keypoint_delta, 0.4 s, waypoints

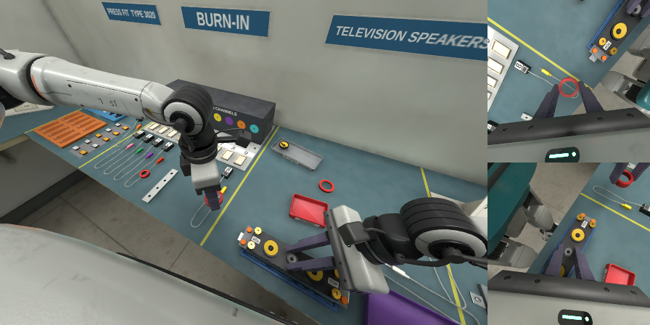R 117 433 92, -52 85 5, 9 0 100, 25. L -83 389 230, 0 100 0, 26 0 -96, 50. Base. Camera 495, 0 74 67, 100 0 0

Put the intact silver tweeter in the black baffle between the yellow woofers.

R501502500499501488501500512 L500500501499500504502500492 B500500500
